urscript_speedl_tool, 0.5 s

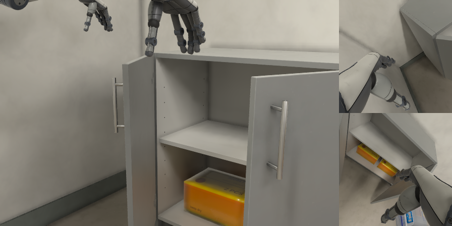R -1 44 713, 0 100 0, 63 0 78, 96, tips 15 -12 123, 21 106 124, 4 106 125, -13 107 122, -28 104 102. L -275 4 1375, 0 100 0, -63 0 -78, 96, tips 15 12 123, 21 -106 124, 4 -106 125, -13 -107 122, -28 -104 102. Camera 898, 0 24 97, 100 0 0

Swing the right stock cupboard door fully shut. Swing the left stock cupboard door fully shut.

speedl(in_tool([-0.165, 0.065, 0.009, -0.17, -0.06, 0.35]), a=5) # right
rq_move(0) # right
set_thumb([0.000, 0.000, 0.000]) # right
set_index([0.000, 0.000, 0.000]) # right
set_middle([0.000, 0.000, 0.000]) # right
set_ring([0.000, 0.000, 0.000]) # right
set_little([0.000, 0.000, 0.000]) # right
speedl(in_tool([0.131, 0.082, 0.079, 0.00, 0.00, 0.22]), a=5) # left
rq_move(0) # left
set_thumb([0.000, 0.000, 0.000]) # left
set_index([0.000, 0.000, 0.000]) # left
set_middle([0.000, 0.000, 0.000]) # left
set_ring([0.000, 0.000, 0.000]) # left
set_little([0.000, 0.000, 0.000]) # left
